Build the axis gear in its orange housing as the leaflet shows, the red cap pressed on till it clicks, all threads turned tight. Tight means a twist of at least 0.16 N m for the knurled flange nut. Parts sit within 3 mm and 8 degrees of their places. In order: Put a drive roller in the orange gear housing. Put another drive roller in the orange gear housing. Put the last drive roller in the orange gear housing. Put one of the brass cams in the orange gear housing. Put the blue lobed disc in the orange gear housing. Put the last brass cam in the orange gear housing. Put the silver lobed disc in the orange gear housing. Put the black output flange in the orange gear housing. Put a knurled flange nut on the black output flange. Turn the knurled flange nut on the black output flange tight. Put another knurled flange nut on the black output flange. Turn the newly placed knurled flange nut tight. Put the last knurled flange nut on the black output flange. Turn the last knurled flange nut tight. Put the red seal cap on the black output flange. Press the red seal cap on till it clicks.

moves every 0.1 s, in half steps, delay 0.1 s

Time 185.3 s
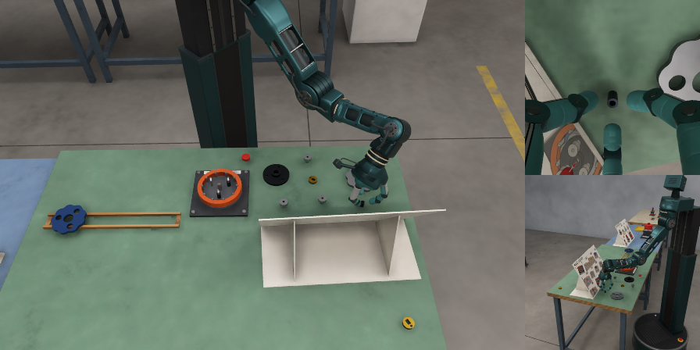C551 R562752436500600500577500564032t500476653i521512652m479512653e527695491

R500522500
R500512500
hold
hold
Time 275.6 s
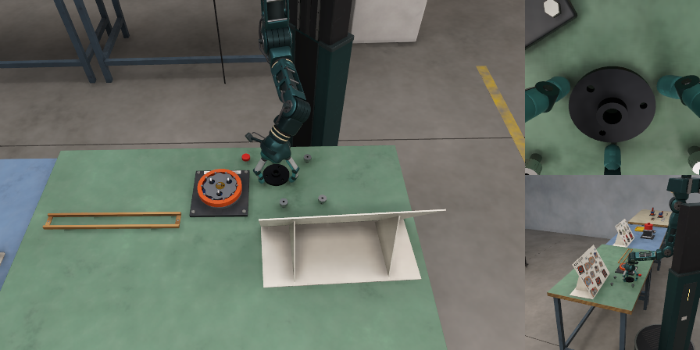C551 R498757467500600500585500552091t500447653i548527653m454527652e500682538

Rt500504500i496498500m504497500
Rt500505500i496498500m504498500
Rt500499500i496498500m501500500
Rt500499500i499500500
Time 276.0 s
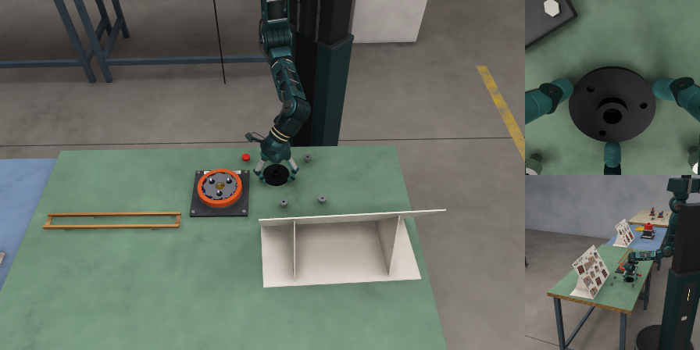C551 R498757467500600500585500552082t500450653i543525653m457525652e500682538

Rt500511498i487492498m513492498
Rt500523496i474485493m527484493
Rt500531492i464479486m537479486
Rt500525494i469482489m531482489
R500508503500500500500t500521494i470483489m529483489
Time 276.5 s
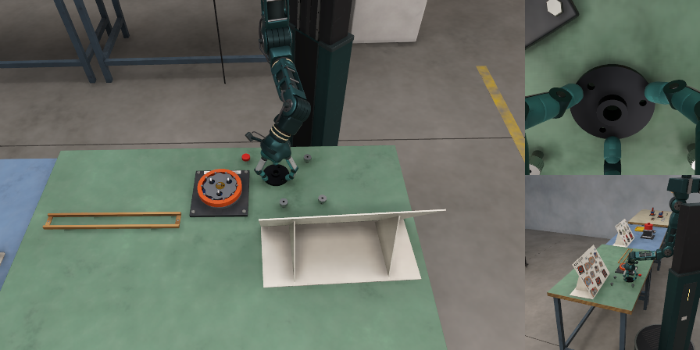C551 R498756467500600500585500552066t500460651i537522652m464521651e500682538

Rt500522493i469482488m530483488
Rt500523493i468482488m531482488
Ri467481487m532482487
Rt500524492i466481486m533481486
R500496503
R500474503
R499448499
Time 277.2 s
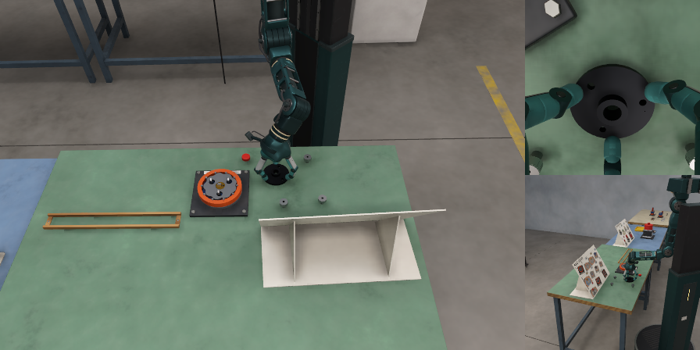C551 R498756467500600501585499552066t500460651i537522652m464521652e500682539

R497430497
R477430492500510500500
R442440479500526500500
R412456464500540500500
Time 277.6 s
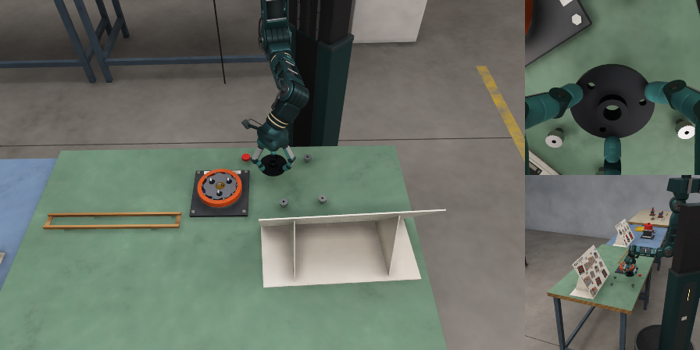C551 R494742466500600500588500547067t500460651i537522652m464521652e499682540

R394472457500548500500
R388480454500552500500
R390480455501554501500
R397484459500552503500
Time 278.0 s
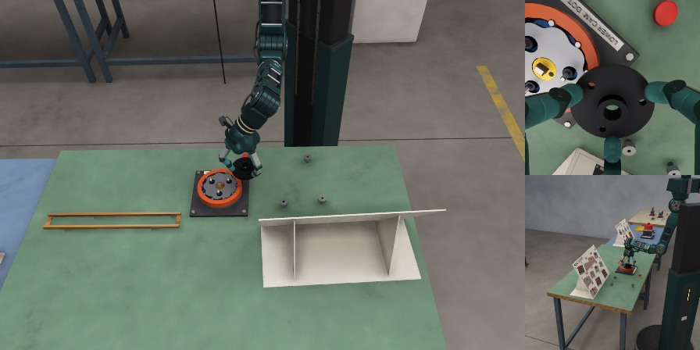C551 R472736456501600500599499513067t500459651i538522652m464521652e497680527

R411492465500546503500
R436504473500534503500
R467518485499518501500
R489522494500508500500
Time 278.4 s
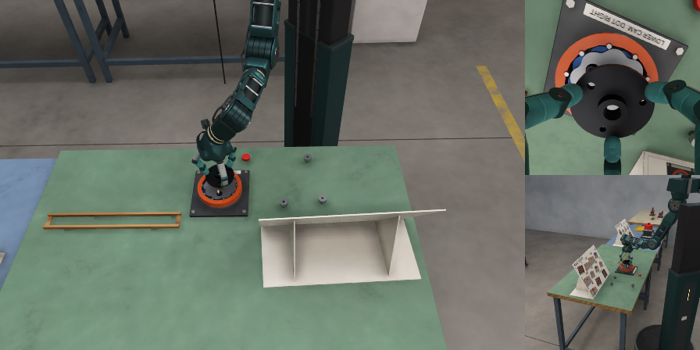C551 R455736450500600500599500483067t500459651i538522652m464521652e489674511

R497510500
R500500500
hold
hold
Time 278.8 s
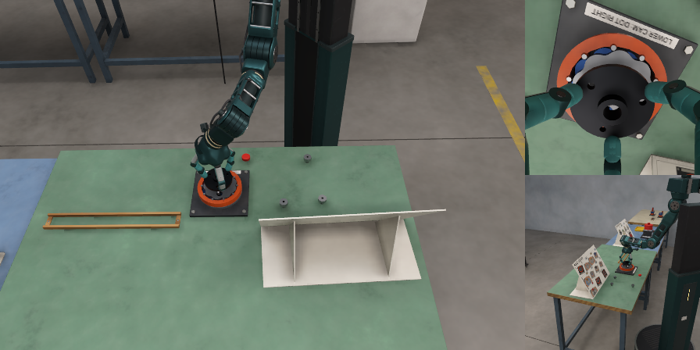C551 R454739449500600500598500481067t500459651i538522652m464521652e488673509

R501502499
R501506499
R503508500
R501508501
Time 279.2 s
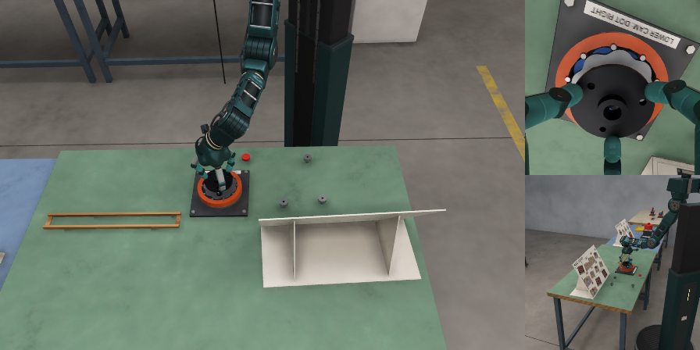C551 R454740449500600500598500481067t500459651i538522652m464521652e488673509

R500512500
R500516500
R500516500
R500514500
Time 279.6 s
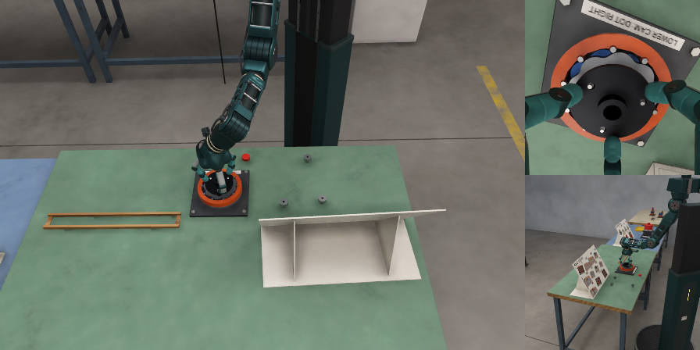C551 R454744449500600500598500481067t500459651i538522652m464521652e488673508

hold
R501500501
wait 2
R501500501t500522493i469482488m530483487
Rt500508498i484491496m515492495
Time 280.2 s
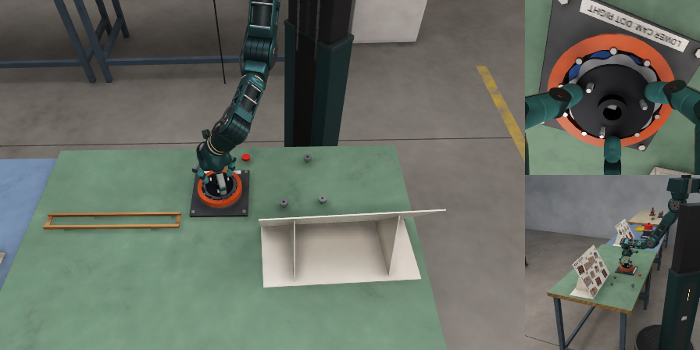C551 R454745449500600500598500481067t500459651i538522652m464521652e488673508

Rt500493501i502501500m496502500
Rt500487501i509505500m489506500
Rt500485501i511506500m487507500
Rt500487500m490506500
Rt500496500i504502500m496502500
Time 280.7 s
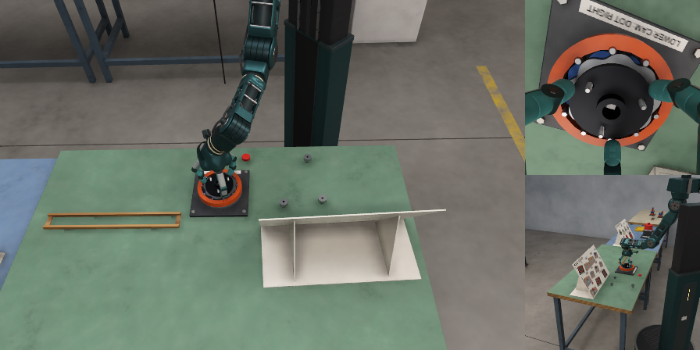C551 R454745449500600500598500481084t500449652i543525652m457525653e488673508

Rt500501500
hold
Rm501500500
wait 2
R499474499t500505500i495497500m505497500
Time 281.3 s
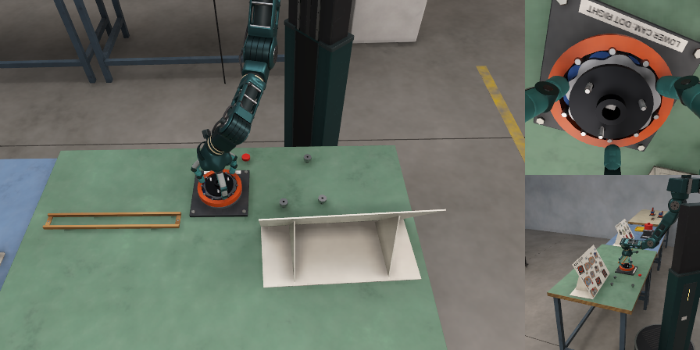C551 R454745449500600500598500481092t500446652i547527652m453527652e488673508

R506452497500498500500t500511500i490494500m509495500
R538448496500488500500t500512500i490494500m510494500
R575458490500476500500t500512500i490494500m510494500
R605480485500468500500t500512500i490494500m510494500
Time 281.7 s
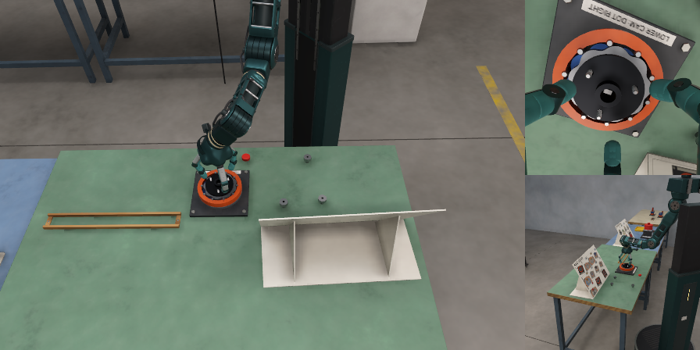C551 R457737449500600500599500485075t500455653i540523652m460523652e490674510

R622502483500464500500t500512500i490494500m510494500
R629512484500462500500t500502500i498499500m502499500
R630512483500462500500t500506498i492495498m508495498
R630512483500462497500t500502500i497498500m503498500
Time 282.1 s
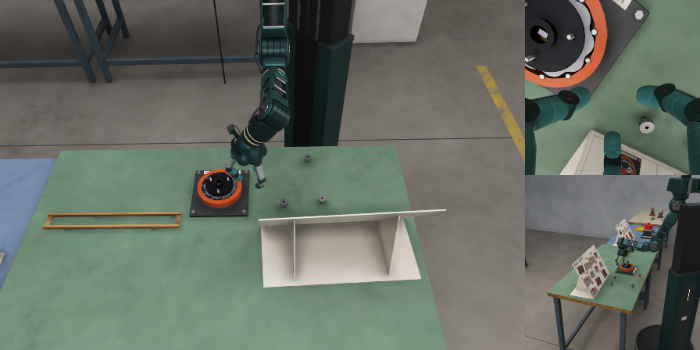C551 R483736445499600500599501511051t500467653i530517652m470517653e499676513

R633512482500462497500t500505499i495497499m505497499
R636510482500462497500t500508498i491495497m509495497
R634512484499462499500t500501500i499500500m501499500
R617520487499466499500t500504499i494497498m506497498
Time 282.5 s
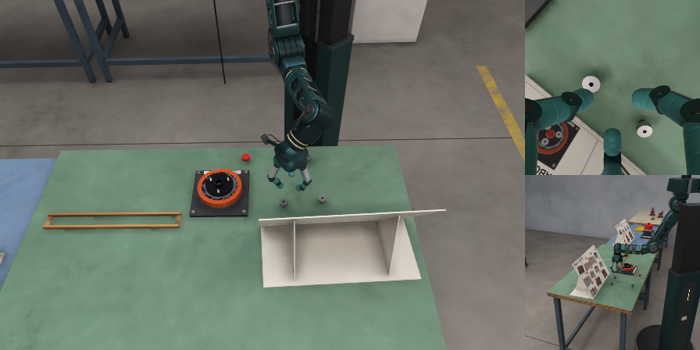C551 R511738442500600500592500539040t500472651i525514651m475514651e509674511

R595528490501474499500t500496502i504502502m496502502
R555534493500484497500
R521534498
R503520500
